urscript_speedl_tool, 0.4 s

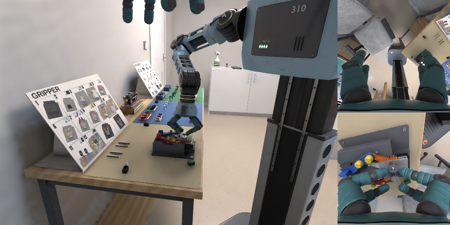R 61 339 687, -7 98 -19, 94 0 -34, 18, tips 19 -17 109, 19 18 109, -19 17 109, -19 -17 109. L -17 -46 294, 0 100 0, -50 0 87, 112, tips 19 66 131, 19 -66 131, -19 -66 131, -19 66 131. Base. Camera 401, 0 33 94, 100 0 0

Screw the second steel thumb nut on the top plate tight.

speedl(in_tool([0.019, 0.041, -0.004, -0.44, 0.00, -2.12]), a=5) # right
rq_move(213) # right
set_thumb([0.000, 0.000, 0.000]) # right
set_index([0.000, 0.000, 0.000]) # right
set_middle([0.000, 0.000, 0.000]) # right
set_ring([0.000, 0.000, 0.000]) # right
speedl(in_tool([0.000, 0.000, 0.000, 0.00, 0.00, 0.00]), a=5) # left
rq_move(0) # left
set_thumb([0.000, 0.000, 0.000]) # left
set_index([0.000, 0.000, 0.000]) # left
set_middle([0.000, 0.000, 0.000]) # left
set_ring([0.000, 0.000, 0.000]) # left
set_base([0.000, 0.000, 0.000])
